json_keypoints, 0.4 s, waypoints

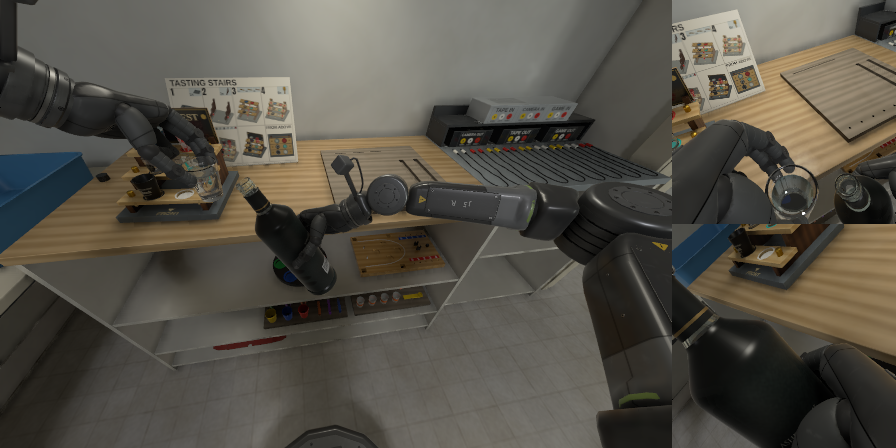R 451 28 75, -51 68 -53, 86 44 -27, 58, tips 13 11 124, 20 84 125, 4 85 126, -13 89 122, -28 99 105. L 484 146 251, -8 -50 -86, -99 16 0, 39, tips 15 -19 124, 24 -74 125, 6 -72 125, -11 -43 56, -22 -42 51. Base. Head -9 34. Camera 147 -13 419, 73 -12 -67, -15 -99 2
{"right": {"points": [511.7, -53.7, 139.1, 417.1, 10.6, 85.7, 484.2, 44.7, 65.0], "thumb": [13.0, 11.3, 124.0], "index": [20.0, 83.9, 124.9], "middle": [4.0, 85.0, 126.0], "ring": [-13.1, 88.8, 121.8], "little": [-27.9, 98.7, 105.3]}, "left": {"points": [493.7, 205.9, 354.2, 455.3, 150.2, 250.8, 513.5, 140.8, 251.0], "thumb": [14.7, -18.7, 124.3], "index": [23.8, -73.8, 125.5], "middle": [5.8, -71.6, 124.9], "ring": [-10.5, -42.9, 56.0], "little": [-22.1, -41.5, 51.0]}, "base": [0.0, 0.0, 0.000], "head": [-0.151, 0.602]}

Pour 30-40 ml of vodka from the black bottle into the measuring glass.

{"right": {"points": [511.7, -53.7, 142.1, 423.7, 13.4, 86.0, 478.0, 40.9, 69.2], "thumb": [18.6, 48.3, 116.0], "index": [20.1, 60.8, 122.1], "middle": [4.6, 71.0, 123.8], "ring": [-12.8, 83.4, 121.4], "little": [-27.9, 99.3, 105.2]}, "left": {"points": [492.9, 204.1, 354.9, 460.6, 147.8, 251.5, 504.6, 140.1, 251.5], "thumb": [16.2, -36.7, 120.4], "index": [22.7, -63.4, 123.5], "middle": [6.3, -63.4, 122.2], "ring": [-10.3, -42.8, 55.8], "little": [-21.7, -41.5, 51.0]}, "base": [0.0, 0.1, 0.000], "head": [-0.152, 0.600]}
